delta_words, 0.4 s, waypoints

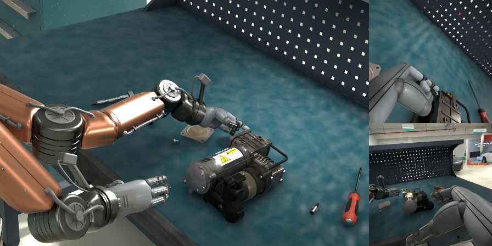R -23 697 866, 2 51 86, 98 -18 8, 81, tips 13 -10 103, 18 89 104, 3 90 105, -11 90 102. L 221 800 1237, 88 18 -44, -32 -46 -83, 0, tips 18 -37 67, 14 -42 105, 5 -37 63, -9 -34 56. Camera 874, 5 54 84, 100 -9 0

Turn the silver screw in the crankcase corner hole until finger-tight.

R right 0 L left 9 near 9 tipaway 0t500500500i499499500m500500500r500500500
